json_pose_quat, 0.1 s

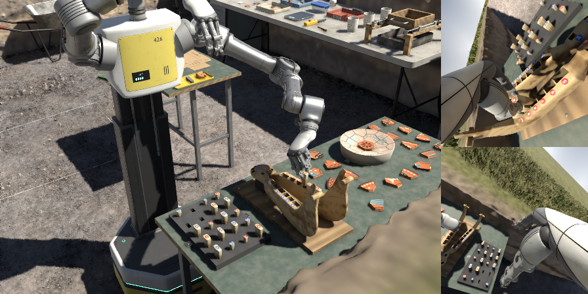R 529 56 604, 0 0 -100, 100 0 0, 104, tips 9 -10 133, 25 112 135, 7 113 135, -11 113 131. L 693 315 136, 42 7 -91, -20 98 -2, 4, tips 16 -35 134, 18 -63 135, 7 -49 68, -11 -46 60. Base. Camera 1727 -537 1055, -76 39 -52, 48 88 -5
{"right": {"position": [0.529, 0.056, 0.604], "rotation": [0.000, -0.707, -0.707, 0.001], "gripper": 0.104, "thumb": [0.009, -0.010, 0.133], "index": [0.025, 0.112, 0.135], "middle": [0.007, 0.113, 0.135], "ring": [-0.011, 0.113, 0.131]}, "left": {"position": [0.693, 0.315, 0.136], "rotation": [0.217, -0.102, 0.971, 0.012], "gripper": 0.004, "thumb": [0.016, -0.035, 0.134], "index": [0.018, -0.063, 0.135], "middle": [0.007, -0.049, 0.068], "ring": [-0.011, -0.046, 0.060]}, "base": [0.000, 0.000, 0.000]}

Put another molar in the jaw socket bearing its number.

{"left": {"position": [0.693, 0.316, 0.125], "gripper": 0.000, "thumb": [0.018, -0.051, 0.129], "index": [0.020, -0.048, 0.129]}}
